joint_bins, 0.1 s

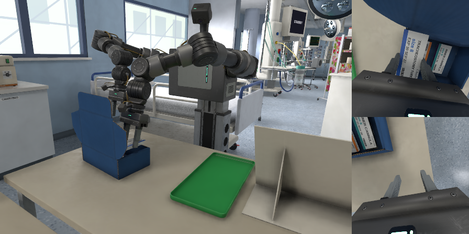R joints 114 36 -119 128 -67 -3 -2, 465 -247 146, 17 0 -98, 1 -100 0, 52. L joints 104 -3 -121 71 -59 9 -17, 644 32 119, 26 -2 -97, -6 -100 0, 51. Torso joints 711. Base. Camera 1231 667 459, -78 -56 -27, -58 81 2

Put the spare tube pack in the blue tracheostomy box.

128 128 128 128 128 128 128 121 121 120 126 118 130 127 127 93 128 128 128 128
